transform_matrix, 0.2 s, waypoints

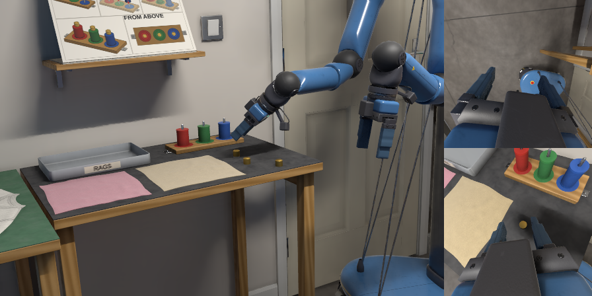R 624 -45 79, 57 -43 -70, -59 -81 2, 55. L 394 390 113, 17 0 -99, 0 -100 0, 94. Base. Camera 1010 1593 474, -19 -95 -25, -98 21 -5
right matrix: 0.573 -0.592 0.567 0.624 -0.405 -0.806 -0.432 -0.045 0.713 0.018 -0.701 0.079; gripper: 0.055
left matrix: 0.986 0.003 0.168 0.394 0.003 -1.000 0.001 0.390 0.168 -0.001 -0.986 0.113; gripper: 0.094
base: 0.000 0.000 0.000

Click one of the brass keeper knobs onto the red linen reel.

right matrix: 0.647 -0.489 0.586 0.606 -0.354 -0.872 -0.337 0.008 0.676 0.010 -0.737 0.072
left matrix: 0.986 0.003 0.169 0.394 0.003 -1.000 0.001 0.390 0.169 -0.001 -0.986 0.113
